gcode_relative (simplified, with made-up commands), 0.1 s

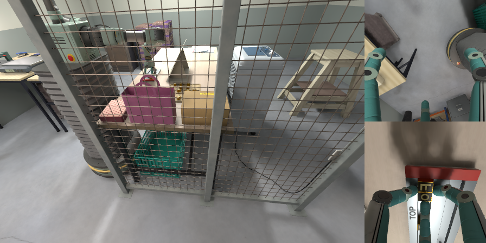R 384 -372 35, 0 0 -100, 41 91 0, 26, tips 0 -24 146, 21 12 146, -14 7 143. L 468 413 270, 0 0 -100, 0 -100 0, 142, tips 0 82 147, 71 -41 147, -71 -41 147. Base. Camera -905 -906 579, 76 16 -63, 17 -98 -5

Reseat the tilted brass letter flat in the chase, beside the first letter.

T1 G91 G1 X1.5 Y0.1 Z4.6 A0.0 B0.0 C0.0 S24.7
T1 M100 (middle) 1.2 -0.3 0.6
